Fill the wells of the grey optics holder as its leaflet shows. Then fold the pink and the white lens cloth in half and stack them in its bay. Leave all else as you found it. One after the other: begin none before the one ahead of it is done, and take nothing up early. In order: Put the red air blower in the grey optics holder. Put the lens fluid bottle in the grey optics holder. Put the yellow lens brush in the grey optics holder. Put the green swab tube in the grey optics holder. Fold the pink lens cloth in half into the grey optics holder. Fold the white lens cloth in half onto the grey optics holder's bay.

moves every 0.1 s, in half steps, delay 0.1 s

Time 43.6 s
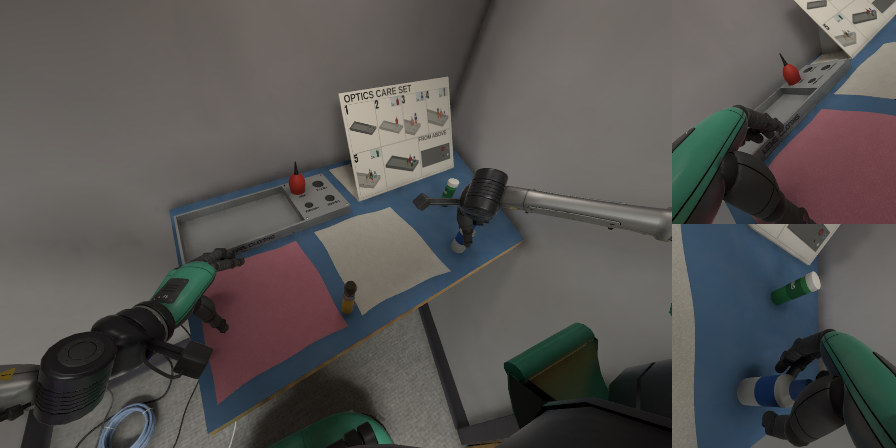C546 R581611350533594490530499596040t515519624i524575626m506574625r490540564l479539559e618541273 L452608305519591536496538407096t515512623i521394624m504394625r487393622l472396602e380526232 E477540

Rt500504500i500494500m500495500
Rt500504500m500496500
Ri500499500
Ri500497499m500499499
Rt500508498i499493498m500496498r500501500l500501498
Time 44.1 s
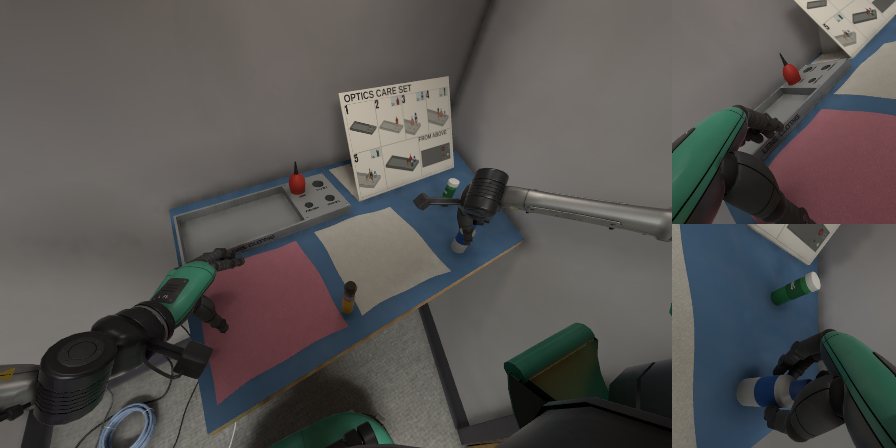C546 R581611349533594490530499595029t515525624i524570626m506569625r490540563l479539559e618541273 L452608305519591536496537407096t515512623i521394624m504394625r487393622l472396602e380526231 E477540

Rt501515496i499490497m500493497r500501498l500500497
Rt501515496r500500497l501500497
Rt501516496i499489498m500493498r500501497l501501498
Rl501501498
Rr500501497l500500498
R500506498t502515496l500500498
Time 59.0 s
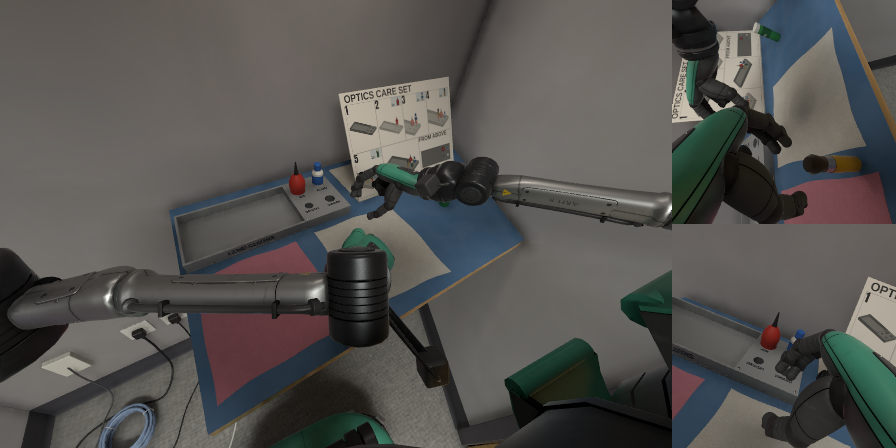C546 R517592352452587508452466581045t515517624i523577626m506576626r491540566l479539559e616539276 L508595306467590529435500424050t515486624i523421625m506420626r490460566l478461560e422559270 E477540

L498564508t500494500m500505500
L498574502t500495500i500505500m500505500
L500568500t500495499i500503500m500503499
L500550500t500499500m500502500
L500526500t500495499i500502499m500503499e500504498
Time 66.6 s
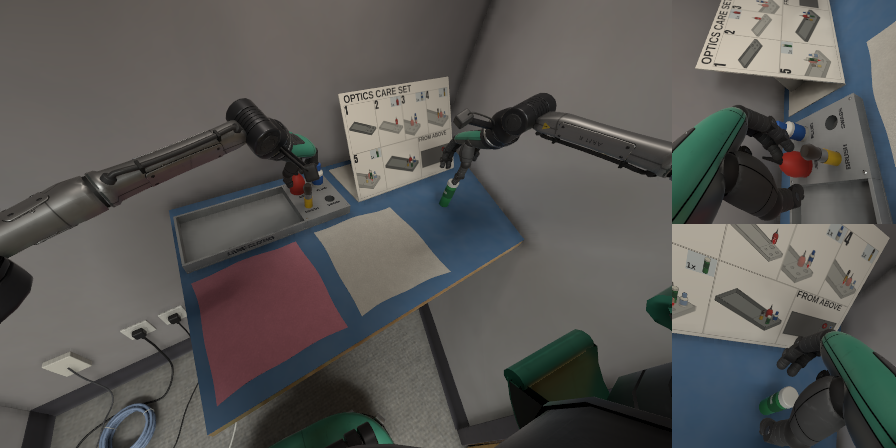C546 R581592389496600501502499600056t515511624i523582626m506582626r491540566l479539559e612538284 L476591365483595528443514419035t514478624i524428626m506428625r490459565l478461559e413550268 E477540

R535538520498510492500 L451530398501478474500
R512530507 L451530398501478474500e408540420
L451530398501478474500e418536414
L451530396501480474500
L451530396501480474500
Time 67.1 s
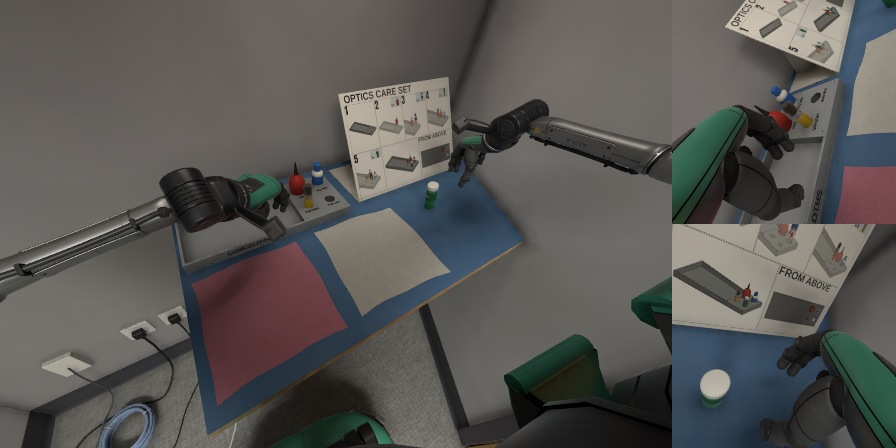C546 R585598392499600500507500600056t515511624i523582626m506582626r491540566l479539559e610539287 L464599336501595530467529410035t514478624i524428626m506428625r490460566l478461559e391560246 E477540

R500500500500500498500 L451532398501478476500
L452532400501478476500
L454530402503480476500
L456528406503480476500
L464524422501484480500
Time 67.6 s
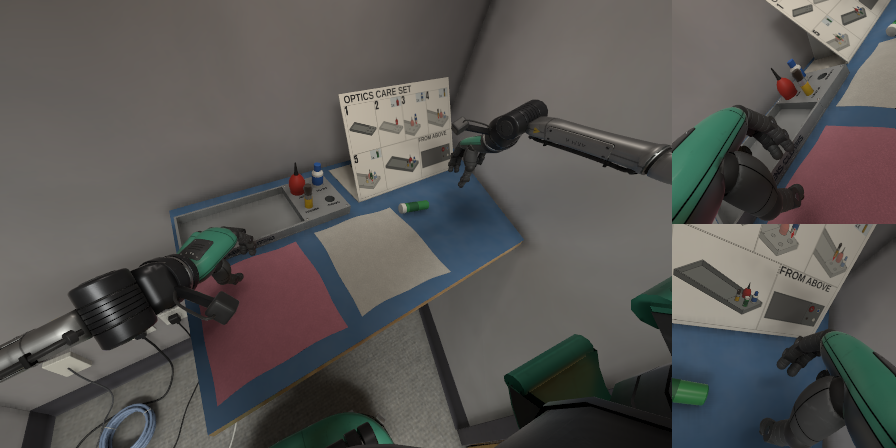C546 R585598392500600500507500600056t515511624i523582626m506582626r491540566l479539559e610539287 L454605313514593535489537408035t514478624i524428626m506428625r490460566l478461559e380566216 E477540

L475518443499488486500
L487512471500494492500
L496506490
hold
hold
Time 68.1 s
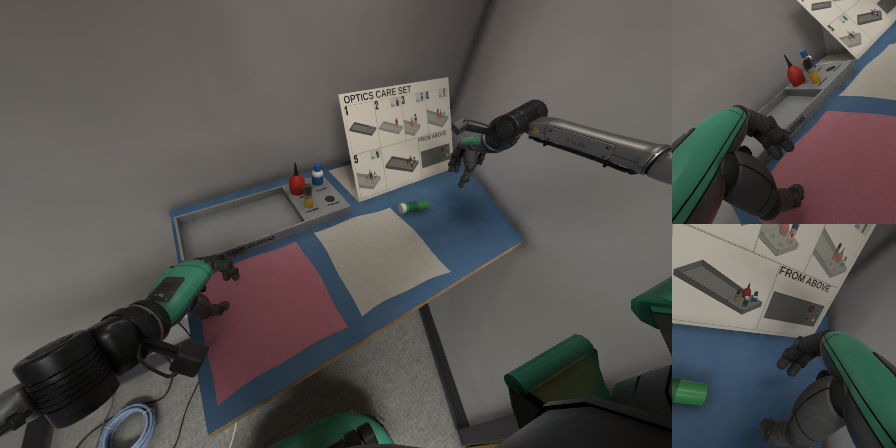C546 R585598392500600500507500600056t515511624i523582626m506582626r491540566l479539559e610539287 L451608305519591536496538407035t514478624i524428626m506428625r490460566l478461559e379565206 E477540

R490502496500496494500
R478506495501494486500
R464510494501490478500
R454512492501486470500
R450514490500486466500
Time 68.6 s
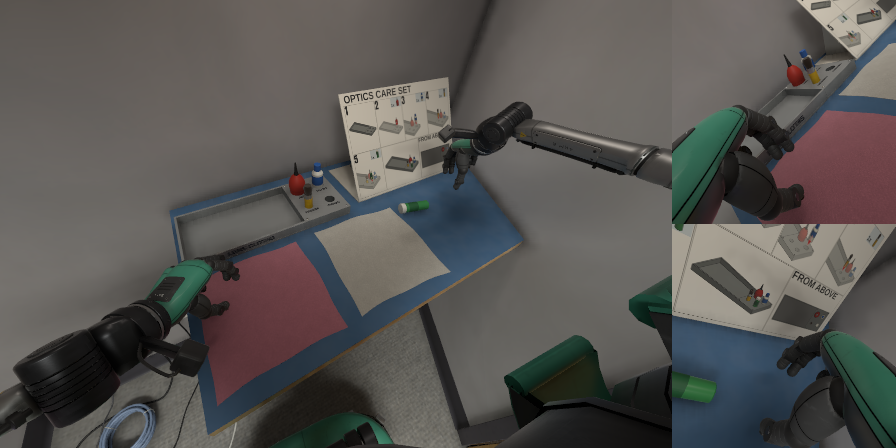C546 R579599391514599502500498600056t515511624i523582626m506582626r491540566l479539559e609539289 L451608305519591536496538407035t514478624i524428626m506428625r490460566l478461559e379565207 E477540

R448516490502486466500
R448516490502484466500e483498525
R448516490502484464500e477496531
R448514490502484464500 Le498494504
R447516488502484464500
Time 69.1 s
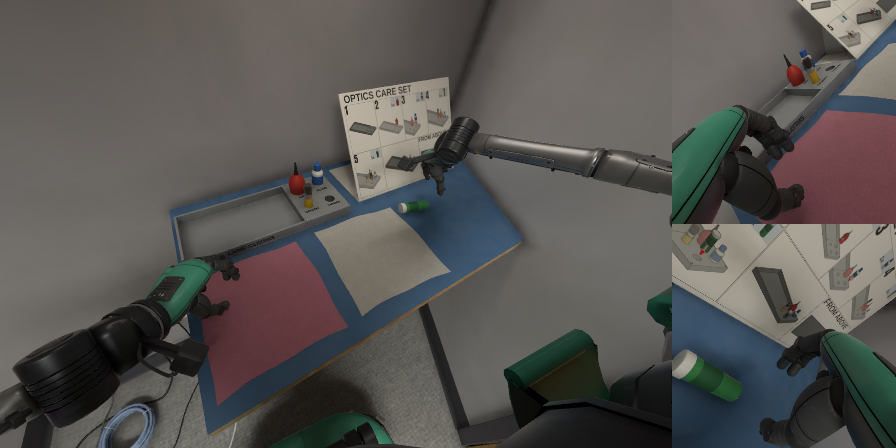C546 R567603388544589509485497599056t515511624i523582626m506582626r491540566l479539559e604539296 L451608305519591536496537407035t514478624i524428626m506428625r490460566l478461559e379565207 E477540

R449516488502486466500 L500498500
R454516490501486468500
R462514492501488474500
R472510495501492480500
R486504497
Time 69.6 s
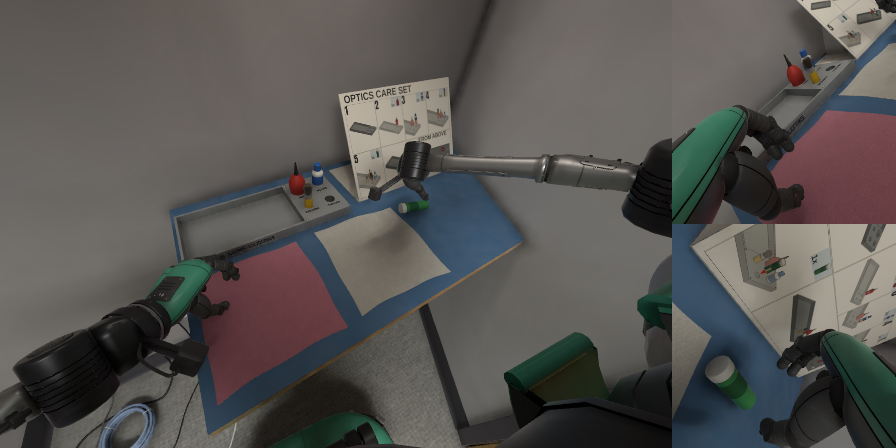C546 R557606385564575518474500597056t515511624i523582626m506582626r491540566l479539559e596541303 L452608305519591536496538407035t514478624i524428626m506428625r490460566l478461559e379564207 E477540

R494500498500498496500
hold
hold
R504518500t500506500i500495500m500494500
R506536500
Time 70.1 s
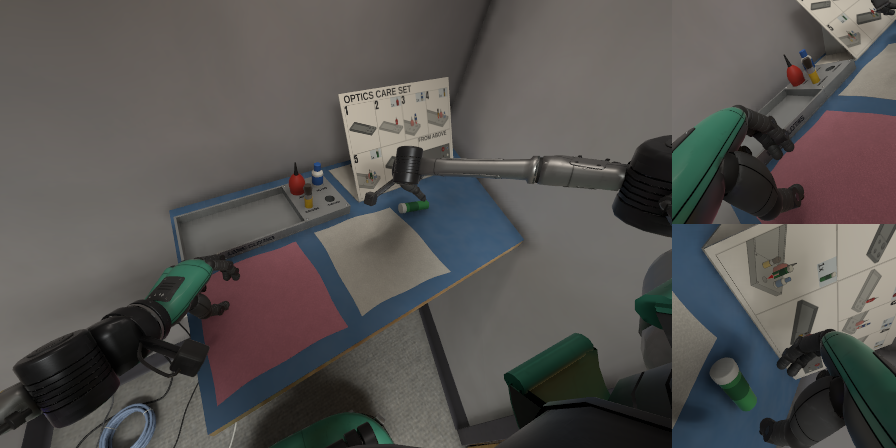C546 R557607385565574518474500596054t515512624i523581626m506581626r491540566l479539559e596541303 L451608305519591536496538407035t514478624i524428626m506428625r490460566l478461559e379564207 E477540

R504554498i500495500m500494500
R500558498t500500501i500499500m500499500
R500554498t500505500i500497500m500497499
R500540500t500501500m500499500
R500522500t500505499i500497499m500497499
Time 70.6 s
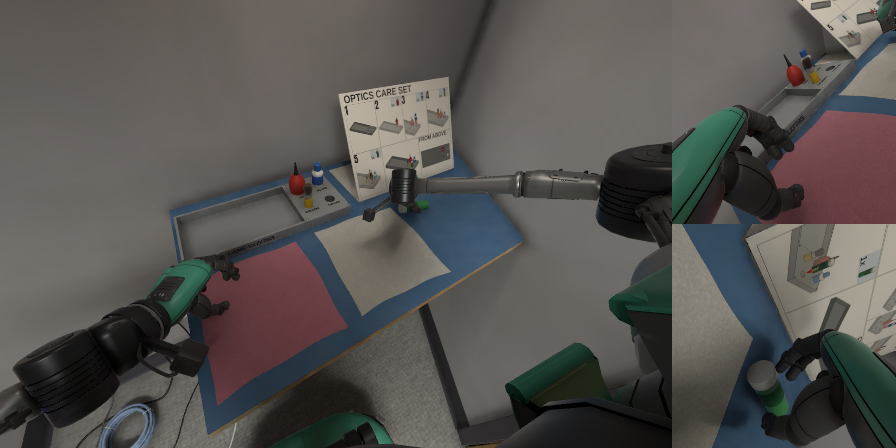C546 R557621385565574518474500596041t515519624i523575626m506575625r491540566l479539559e593545305 L451608305519591536496538407035t514478624i524428626m506428625r490460566l478461559e379564207 E477540

Rt500500499i500499500m500501500
Rt500499500m500501500
Rt500501500i500498500m500498500
Rt500507501i500495500m500491500
R500500500t500510500i500495500m500490500
Rt500504500i500495500m500495500
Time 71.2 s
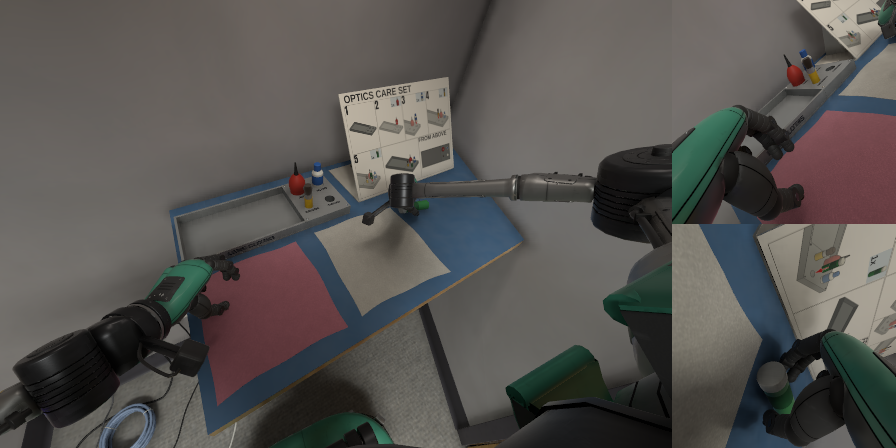C546 R557622385565574518474500596032t515523624i523571625m506569625r491540566l479539559e592546305 L451608305519591536496538407035t514478624i524428626m506428625r490460566l478461559e379564207 E477540

Rt500504500i500495500m500497500
Ri500499500
Rt501510498i500497499m500495498r500500498l500501498
Rt502517495i499494498m500492497r500500497l501500497
Rl501500497
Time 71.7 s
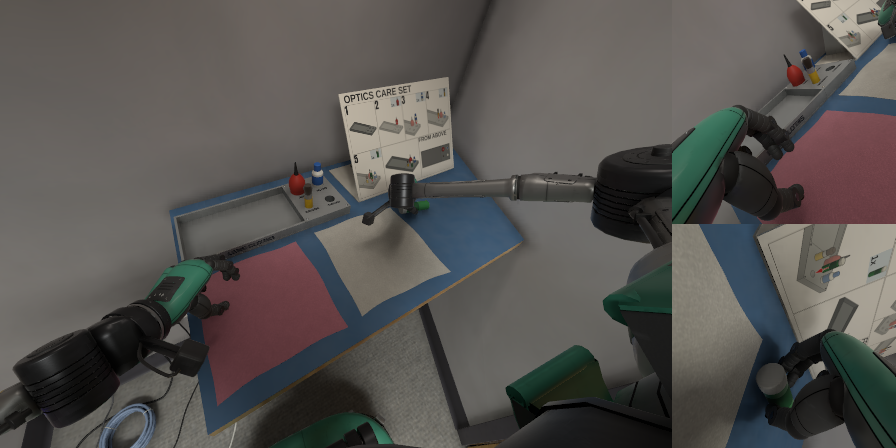C546 R557622385565574518474500596023t515528624i523567625m506566625r491540565l479539558e592546305 L451608305519591536496538407035t514478624i524428626m506428625r490460566l478461559e379564207 E477540

Rt501515495i499493498m499490497r500500497l501500498
Rt500514496r499500497l500500498
Rl500500498
Rm500491497r500500497l500500498
R500496498t500513496i500494499m500492497l500501498
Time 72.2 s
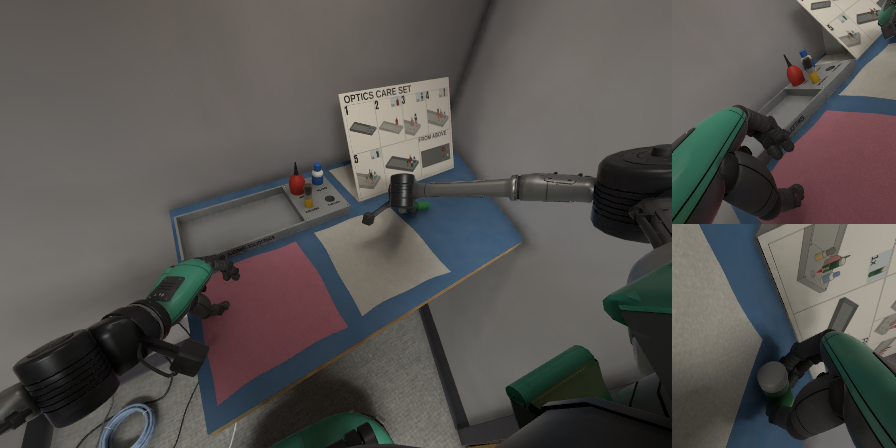C546 R557622385565574518474500596022t515529624i523566625m506565625r490540561l479539555e592546305 L451608305519591536496538407035t514478624i524428626m506428625r490460566l478461559e379564207 E477540

R498478498t500513497r500501497l500501498
R496456498498500504500t500512497i500495499l500501498
R482444495499502516500m500493497
R468444491497504526500t500511497i499496499m500493498r500501499l500501499
R457458488498504534500t500510498i499497499m500494498l500501499
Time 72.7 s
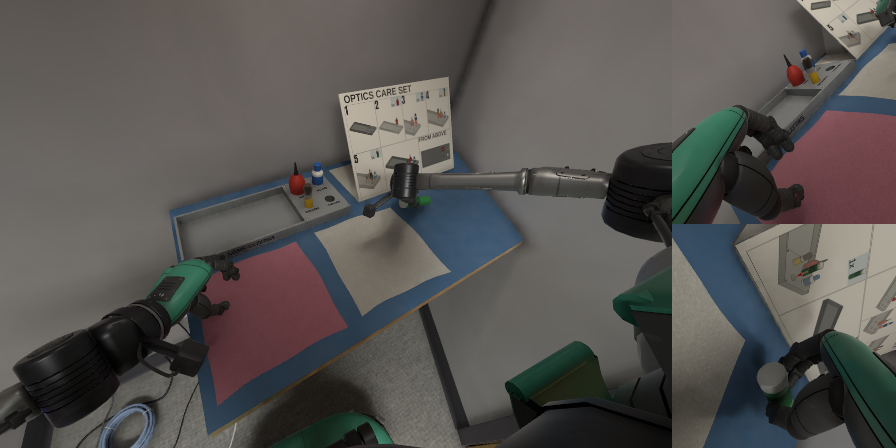C546 R553612384557581516475499597022t515528624i524566625m506565625r490541557l478541552e596542303 L451608305519591536496538407035t514478624i524428626m506428625r490460566l478461559e379564207 E477540

R453474486498506536500t500509498r500501499
R453486484496506538500r499501499
R453486486496506538500t500508498
R453486488496504538500r500501499
R454486490496504538500
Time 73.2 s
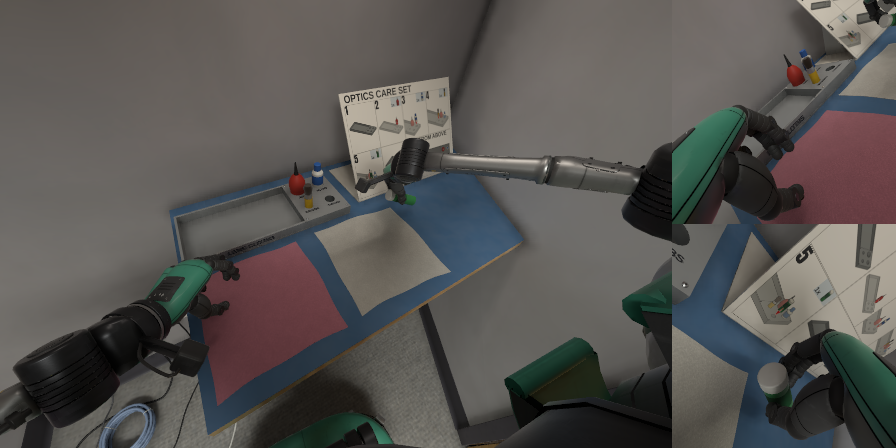C546 R542608380531594511480496598022t515528624i523566625m506565625r490542556l478542551e599541300 L451608305519591536496538407035t514478624i524428626m506428625r490460566l478461559e379564207 E477540

R454486492498506538500t500509498
R456488496498506538500
R456488500496506538500
R456488506496506540500
R456488510498506540500
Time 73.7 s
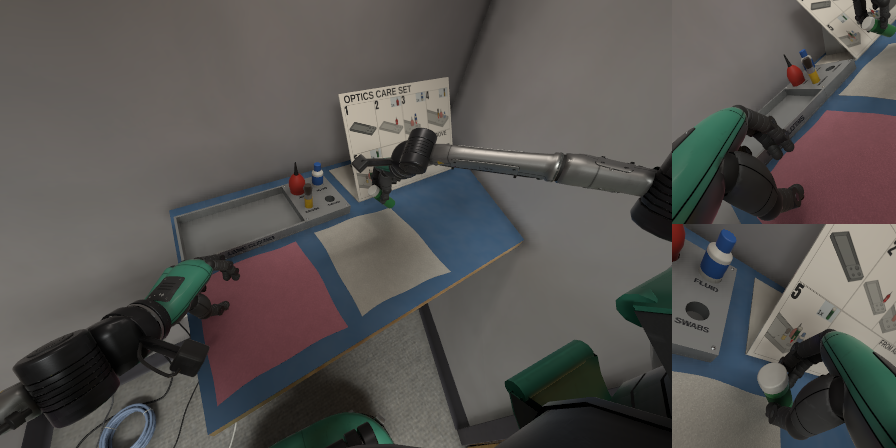C546 R529605378499600505486494599022t515528624i523566625m506565625r490543556l478542551e600541299 L451608305519591536496538407035t514478624i524428626m506428625r490460566l478461559e379564207 E477540

R456488512498504538500
R457488516498504538500
R459490520498506538500e492498508
R459490522496506538500
R459490526498506538500
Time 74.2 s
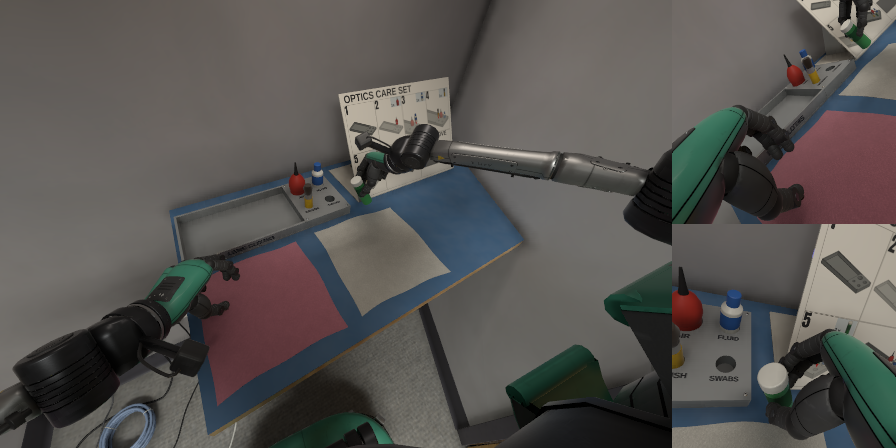C546 R516602381465594502492495600022t515528624i523566625m506565625r490543556l478542551e598542301 L451608305519591536496538407035t514478624i524428626m506428625r490460566l478461559e379564207 E477540

R457492526498504538500
R459492528498504538500
R459490528498506538500
R461496526498506536500
R471512517497504526500
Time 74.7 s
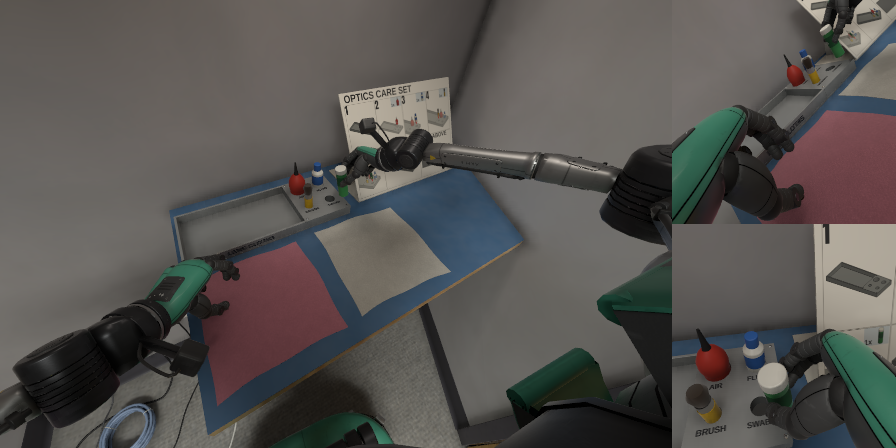C546 R504599388436577500498498600022t515528624i523566625m506565625r490543556l478542551e594545304 L451608305519591536496538407035t514478624i524428626m506428625r490460566l478461559e379564207 E477540

R484526511499502516500
R494522504
hold
R500500500
hold
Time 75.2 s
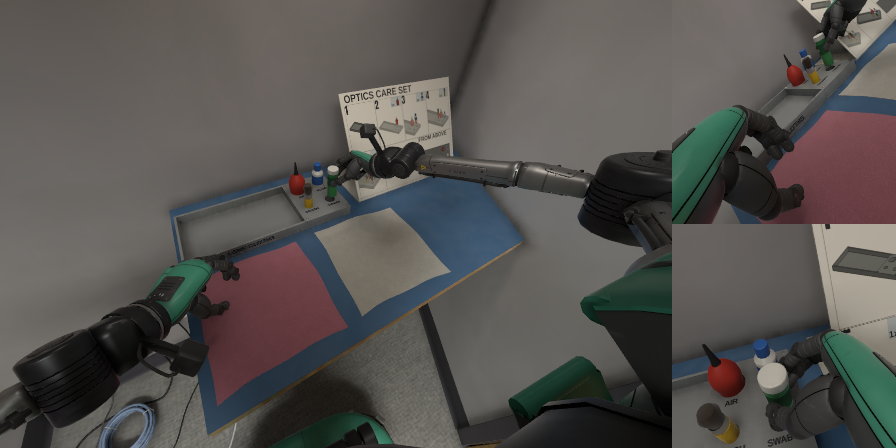C546 R500603390429570500499499600022t515528624i523566625m506565625r490543556l478542551e592548305 L451608305519591536496538407035t514478624i524428626m506428625r490460566l478461559e379564207 E477540

R498500498
R494500492
R489502486
R491504488
R498506494
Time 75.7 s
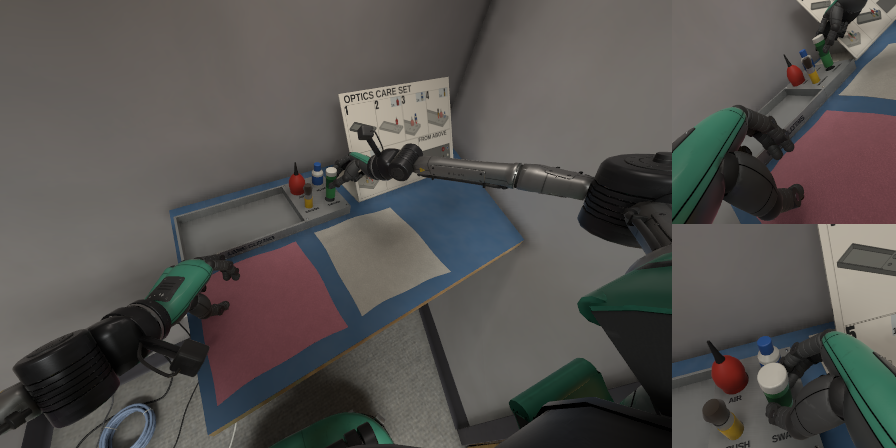C546 R499603388429570500499499600022t515528624i523566625m506565625r490543556l478542551e592548305 L451608305519591536496538407035t514478624i524428626m506428625r490460566l478461559e379564207 E477540

R500506498
R500510500
R500514500
R500518500
R500520498
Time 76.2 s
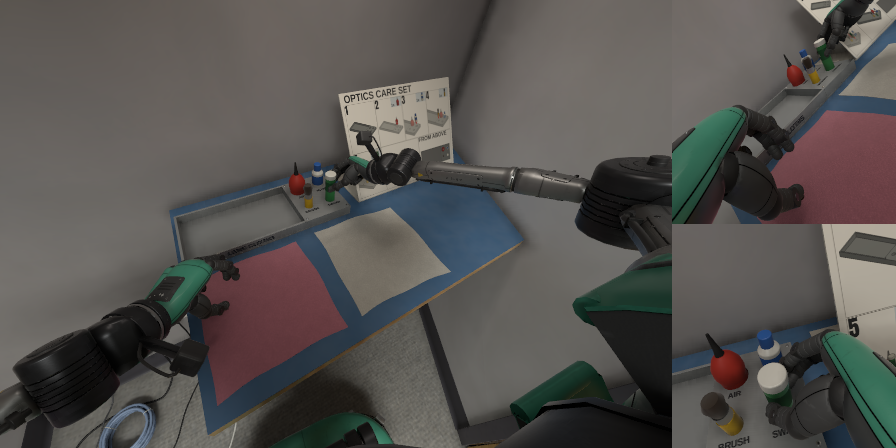C546 R499607388429570500499499600022t515528624i523566625m506565625r490543556l478542551e591549305 L451608305519591536496538407035t514478624i524428626m506428625r490460566l478461559e379564207 E477540

R500522498i500498500
R500522500
R500520500
R500512500
Rt499508498
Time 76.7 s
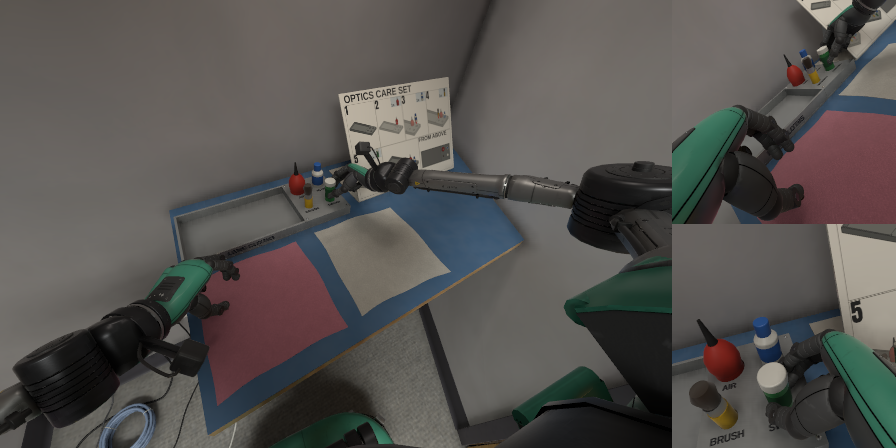C546 R499611387429570500499499600023t515528624i524566625m506565625r490543556l478542551e590552306 L451608305519591536496538407035t514478624i524428626m506428625r490460566l478461559e379564207 E477540

Rt499507498m500495498
hold
Ri500498499r500500501
Lt500503501i499496501m500504498
Lt500514502i497484502m499517487
Lt500525501i494477501m499524471
Lt501526499i493476498m500523456
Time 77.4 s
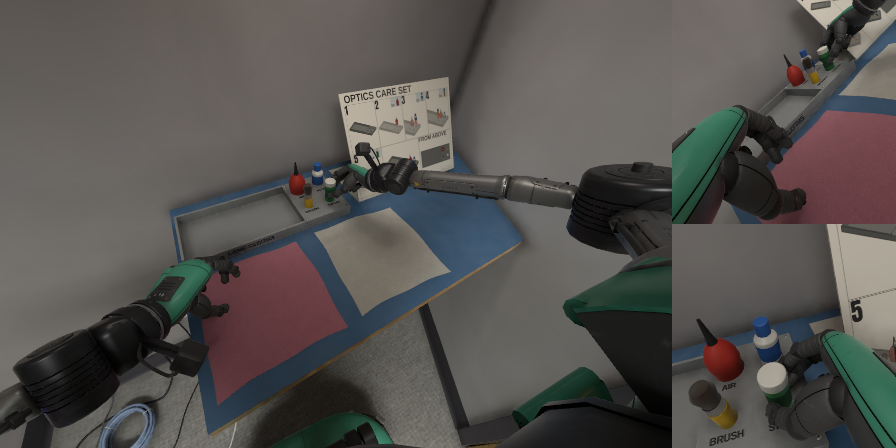C546 R499611388429570500499499600023t515528624i524566625m507565625r490543557l478542551e590552306 L451608305519591536496538407048t514492626i521412628m505445611r490460566l478461559e379564207 E477540

Lt501520497i494482496m501512467
Lm501503483
Lm501501494
Lt500502499m500500496
hold
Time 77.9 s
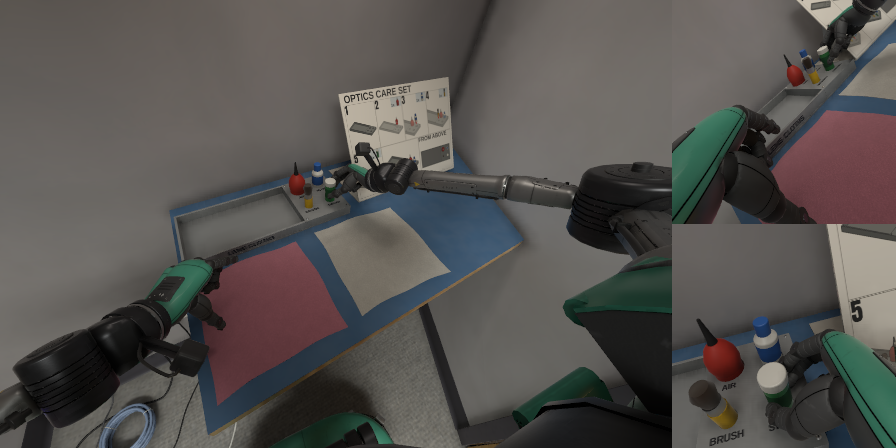C546 R499611388429570500499499600023t515528624i524566625m507565625r490543557l478542551e590552306 L451608305519591536496538407070t515511623i515394624m506457576r490460566l478461559e379564207 E477540

Rt499512497i499497499m499493497l501500501
Rt500515496i499495499m499491497
Rt500516496
Rm500491497r499500499l500500499
hold
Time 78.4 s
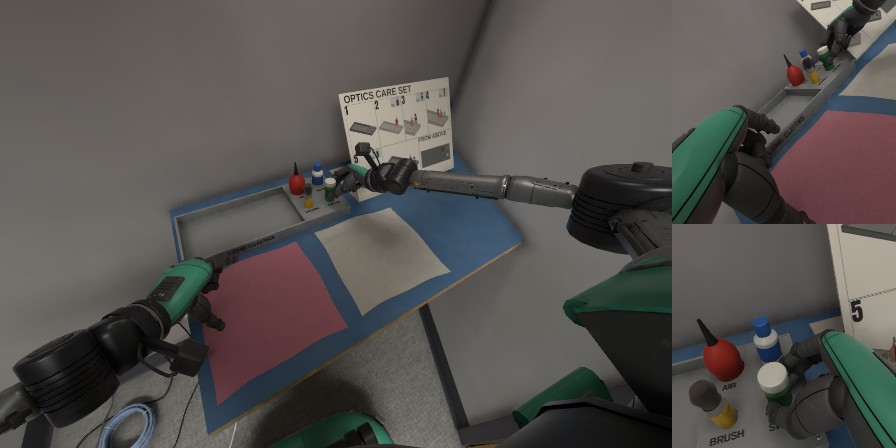C546 R499611388429570500499499600022t515529624i523566625m506565625r490543556l478541551e590552306 L451608305519591536496538407071t515512623i515394624m506457575r490460566l478461559e379564207 E477540

Rt499513496
Rt499512497i500496499m500492497
Rt499507498i500498499m500495498 L500500500498498500500t500490502i500509502
Rt500501500i500499500m500499500 L498500496494494500500t500484502i500515502
Rt500499500i500501500m500501500 L494500494490488502500t500484501i500516501
Rt500499500i500502500m500502500 L492498490486480503500t500488500i500511500
Rt500499500i500503500m500502500 L489498488482476505500t500489500i500511500
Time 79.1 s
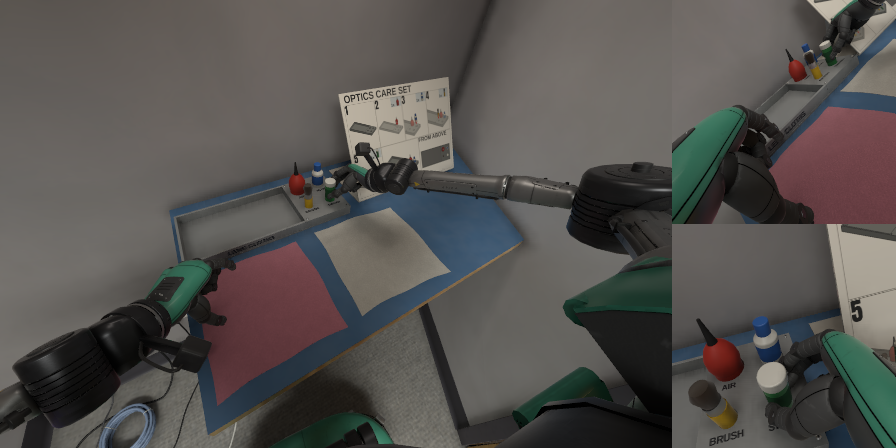C546 R499612388429570500499499600025t515527624i524567625m507566625r489542556l478541551e590552306 L451608304516593533502533406047t515496625i515411626m506457575r490460566l478461559e379565209 E477540

R500500500t500498500i500503500m500503500 L489498486478472505500t500494500i500505500m500500499
R500490500t500493500i500507500m500507500r500499502l500499502 L489498486478472505500t500497500i499500500
R500472500i500505500r500499504l501498505 L487500487478472507500t500498500i500502500
R500446500r501497505l500499504 L487500487478472507500t500494500i501508500r500500499
R500420500r500499506 L487500487478472507500t499501500i501500500m500500501r500499500
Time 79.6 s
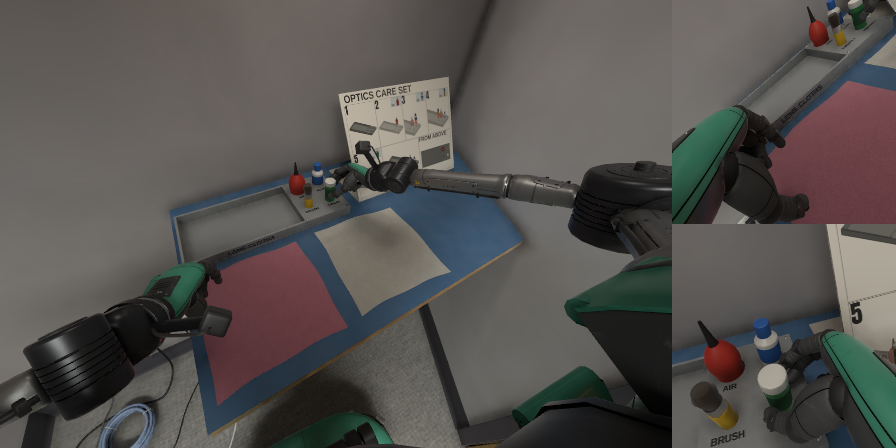C546 R499608387429570500499499600038t515520624i524574625m507574625r490541559l478540554e591550305 L447608300506598518524516404036t515488625i515417626m506457574r490460566l478461559e381568217 E477540

R497408488502498498500t500496500i500503500m499503500r500500504l500500502 L487500489478472505500t500499500i500502500r500499500
R490420462504490490500t500494500i500506500m499506500r500501503e521464487 L487500489478472505500t500501500i499498500r500500501
R483450439503484480500r500500502 L491508488480476505500
R478486421505480474500r500500502l500500502 L494524492488484505500
R476514411505478472500 L496532496494492502500e506508508
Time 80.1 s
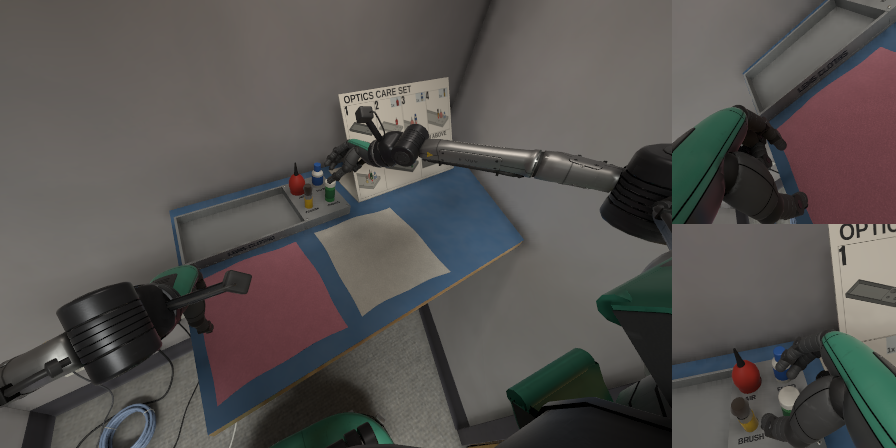C546 R497592376438578497490496599050t515514624i524580625m506580625r490540565l478540557e597543302 L445610296501600500546500411033t515487625i515420626m506457575r490460566l478461559e385572225 E477540

R474524407507476472500t500499500r500500501 L498522500
R474526407507476472500l501500501 L500506500
R474526407507476472500
R474526407505476470500
R474526407505476470500l500499501
